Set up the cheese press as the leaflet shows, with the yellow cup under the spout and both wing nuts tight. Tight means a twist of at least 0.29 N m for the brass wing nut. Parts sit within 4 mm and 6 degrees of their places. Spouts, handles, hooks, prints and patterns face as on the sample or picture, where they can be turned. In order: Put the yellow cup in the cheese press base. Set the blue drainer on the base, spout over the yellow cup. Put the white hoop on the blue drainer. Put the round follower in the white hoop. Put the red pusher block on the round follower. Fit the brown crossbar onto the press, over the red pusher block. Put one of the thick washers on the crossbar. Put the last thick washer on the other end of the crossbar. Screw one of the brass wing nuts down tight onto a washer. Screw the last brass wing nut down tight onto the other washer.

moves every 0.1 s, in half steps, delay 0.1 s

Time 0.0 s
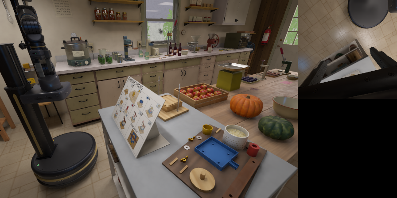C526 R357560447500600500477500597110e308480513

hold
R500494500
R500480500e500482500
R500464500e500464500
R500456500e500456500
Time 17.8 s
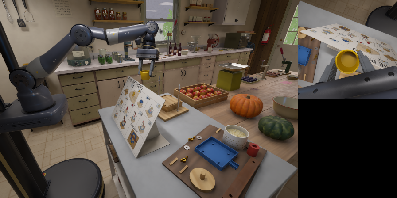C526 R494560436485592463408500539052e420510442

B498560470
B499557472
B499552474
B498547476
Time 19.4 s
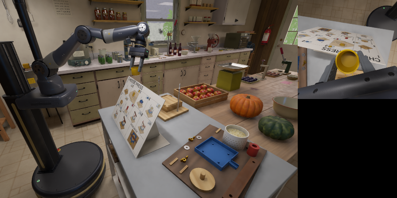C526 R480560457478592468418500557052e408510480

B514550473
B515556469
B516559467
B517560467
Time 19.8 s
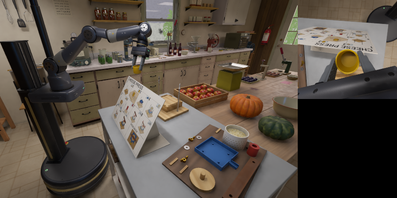C526 R482560467475592469423500563052e412510494

B517559468
B515554470
B512546474
B510538479
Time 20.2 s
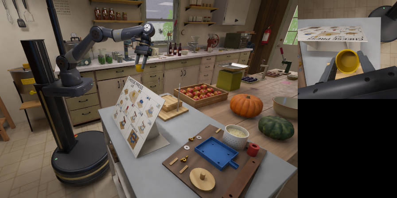C526 R485560477472592472429500570052e418510510

B507526485
B503514492
B504507496
B511511492
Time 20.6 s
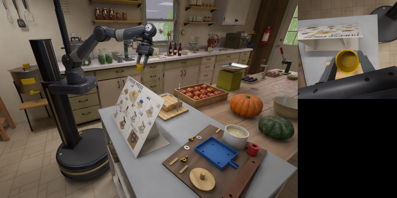C526 R486560480471592473432500573052e421510518

B522521484
B532532478
B538537474
B539537473
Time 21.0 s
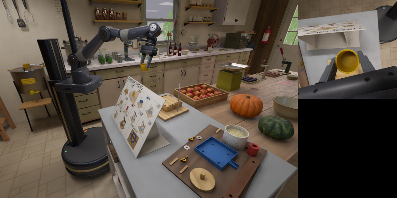C526 R494560480470592474436500576052e430510521

B534533475
B526526481
B515515489
hold
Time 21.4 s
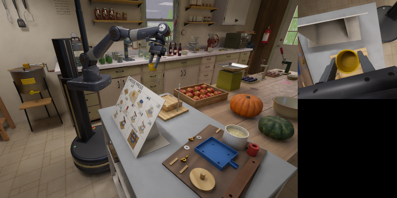C526 R506560481468592476441500581052e445510526

hold
hold
hold
hold
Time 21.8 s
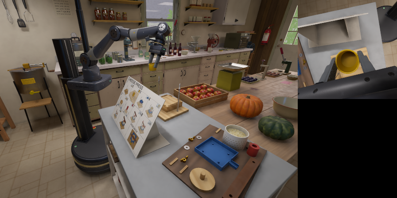C526 R506560480468592477441500581052e446510526

hold
hold
R499518498
R503542496
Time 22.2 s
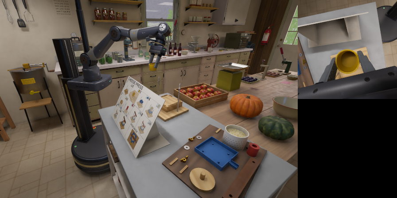C526 R506560481468592476441500581052e446510526

R506568494
R505588493
R507602492501500497500
R509604491
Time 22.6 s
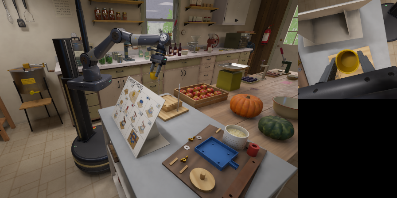C526 R507577479468592477441500581052e448513525

R509604491
R509604491
R507600492
R508588493501500497500
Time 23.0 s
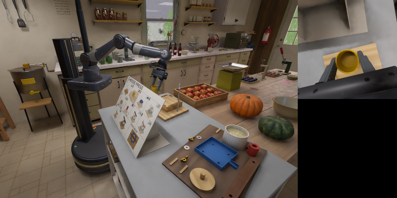C526 R510600477469592477441500581052e452522523

R506570494
R503544496
R499520498
hold
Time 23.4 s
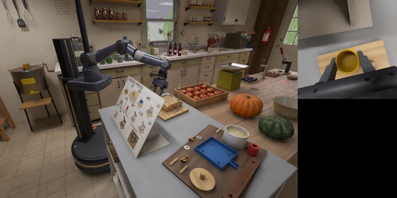C526 R511614476470593477441500581052e454531521

hold
hold
R500514500
R500532500
R499550498
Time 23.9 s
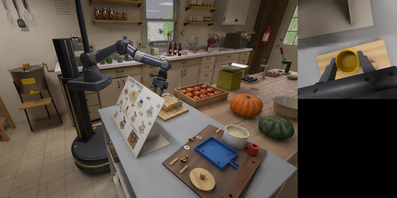C526 R511615476470593477441501581052e455533521

R501556497
R501552497
R500534500
R498516501
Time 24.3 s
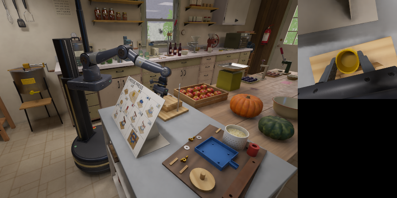C526 R511627476470593477441500581052e457541520

hold
hold
hold
R499500498
R499504498
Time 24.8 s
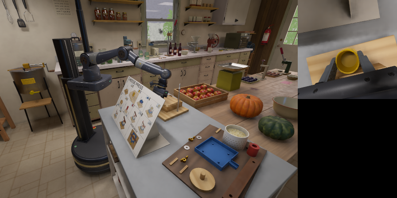C526 R511629476470593477441501581052e457542520

R498508501498500501500
R498510501
R498510501
R497510499
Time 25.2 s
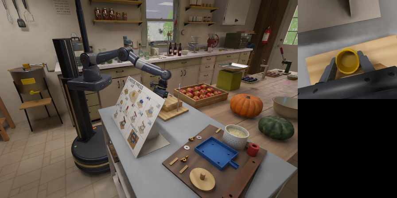C526 R512631476469592477441501581052e457544520

R498508501
hold
hold
R498502501499500498516
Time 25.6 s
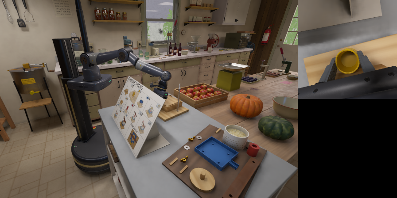C526 R512632476469592477441501581052e457545520

hold
hold
hold
hold
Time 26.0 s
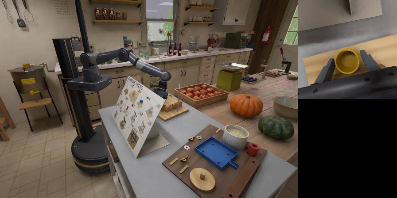C526 R512633476470592476441502581068e457545520

hold
R497488499
R497470499
R496450497502502499500
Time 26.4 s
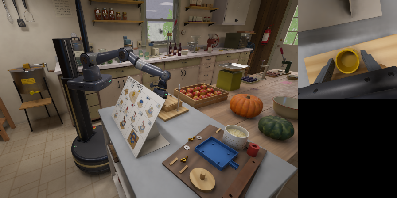C526 R512631476470592476441502581068e457544520

R494430494504508495500
R492416486505516493460
R488406474508526486460
R486406466511532483460
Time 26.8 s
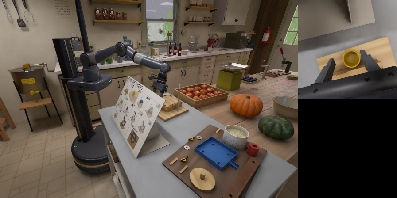C526 R511616474472594482448502585061e454535519

R483404461510536481462
R484406463509538479500
R485402460505538477500
R485402460505538477500
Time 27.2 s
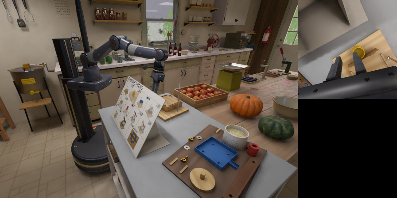C526 R508595465484599495474501596025e447524512

R487402459504538477500
R488406461502536478500
R489410463500534479500
R489424467499528482500
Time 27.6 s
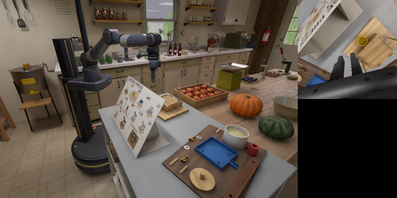C526 R506574456500600499502501600018e439514508

R492448477500520487500
R495466487498512492500
hold
R497496499500502500500
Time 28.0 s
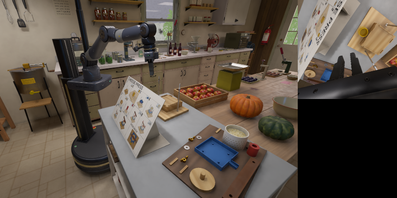C526 R505564452509600498515501599018e434510507

hold
hold
B497498501
B489490506
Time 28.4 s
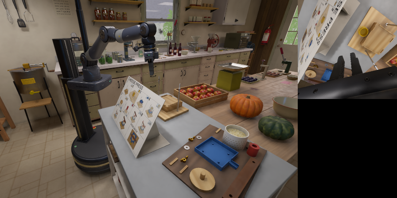C526 R505564451508600498516501599018e434510506

B478479513
B469469518
B464464521
B463463521
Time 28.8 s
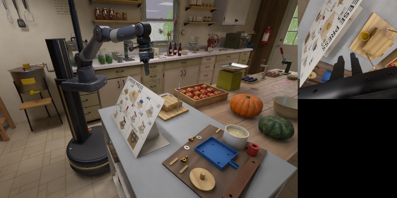C526 R496564451508600498511501599018e425510504

B468469518
B478478513
B490490507
B497493504
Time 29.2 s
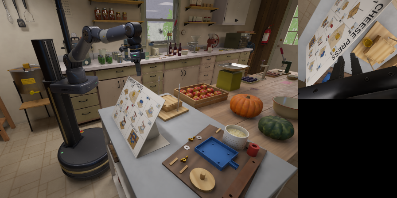C526 R486564448509600499506500600018e412510497

B498486506
B495472511
B492460516
B491451520
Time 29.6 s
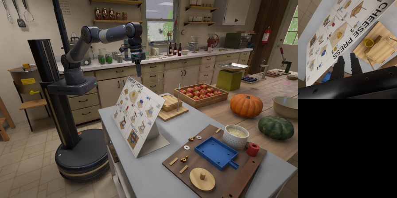C526 R486564445508600499504501600018e410510493

B490444524
B489439526
B489437526
B489439525
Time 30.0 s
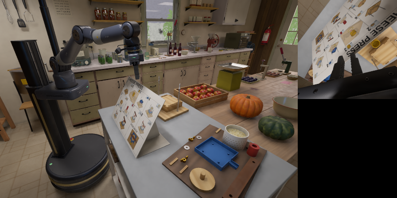C526 R485564432509600500497501600018e406510475

R499498503 B490443524
B491450521
B492459517
B494471512
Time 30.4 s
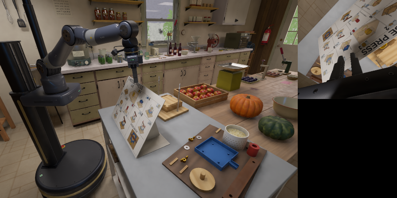C526 R484564420509600500490500599018e402510457

B497483507
hold
B501495502
B503490505
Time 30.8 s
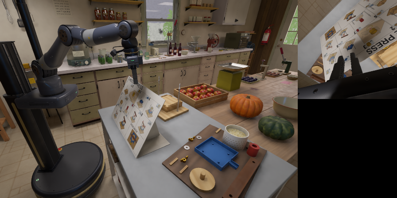C526 R484564417508600500488501599018e401510450

B505482508
B506475510
B508469513
B509463516
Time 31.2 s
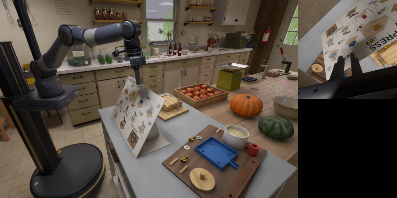C526 R488564413509600500485501599018e404510445

B511458517
B512453519
B514448522
B515444524
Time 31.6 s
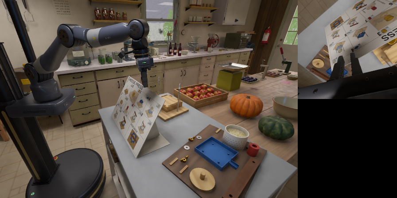C526 R497564403508600501480501598018e411510432

B516441525
B517437527
B518434528
B519433528
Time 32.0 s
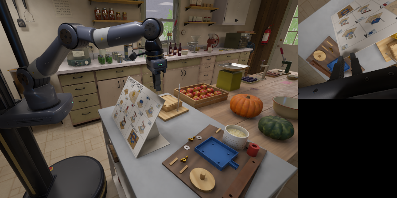C526 R511564391508600502472501596018e422510414

B520430530
B519431530
B519431530
B519430530
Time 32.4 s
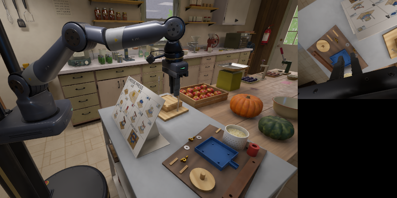C526 R527564380508600502464501593018e437510394

B518431529
B518433528
B518436527
B517440526
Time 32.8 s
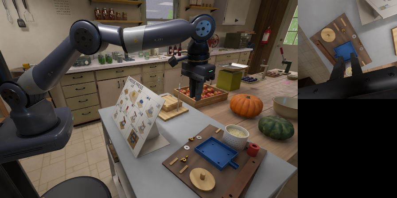C526 R544564369508600503456500590018e453510375

B516442525
B514446523
B513450521
B511456518
